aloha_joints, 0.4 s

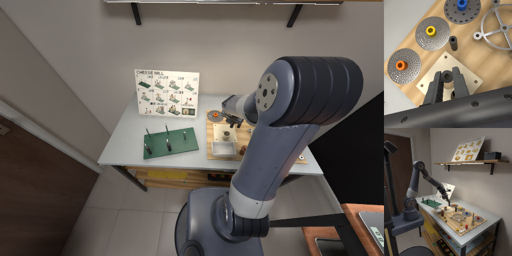R joints 0 24 106 -37 31 -114, 511 -68 129, 40 -31 -86, -60 -80 1, 19. Torso joints 521. Base. Camera 17 156 680, 62 2 -78, 3 -100 0
[-0.001, 0.421, 1.842, -0.651, 0.539, -1.989, 0.17, 0.521, 0.000, 0.000, 0.000]

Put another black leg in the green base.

[-0.247, 0.358, 1.850, -0.596, 0.594, -2.027, 0.00, 0.521, 0.000, 0.000, 0.000]
